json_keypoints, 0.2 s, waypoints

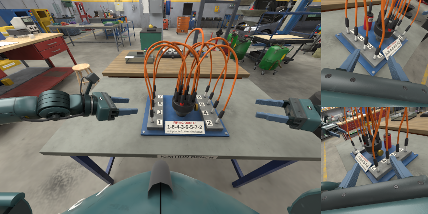R 400 -368 190, 52 81 -25, 84 -54 0, 75. L 424 121 178, 51 -72 -47, -80 -59 4, 69. Base. Head 0 43. Camera 112 1 462, 73 0 -68, 0 -100 0
{"right": {"points": [336.6, -465.8, 219.8, 359.7, -342.5, 189.6, 439.3, -393.8, 189.6]}, "left": {"points": [363.3, 207.9, 234.8, 388.4, 94.9, 180.2, 460.2, 147.7, 176.7]}, "base": [0.0, 0.0, 0.000], "head": [0.001, 0.750]}

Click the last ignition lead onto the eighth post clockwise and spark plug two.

{"right": {"points": [336.9, -466.0, 219.3, 360.0, -342.7, 189.1, 439.6, -394.0, 189.1]}, "left": {"points": [358.6, 226.8, 227.2, 379.9, 107.7, 182.4, 458.7, 160.2, 180.4]}, "base": [-0.1, -0.1, 0.000], "head": [-0.001, 0.750]}
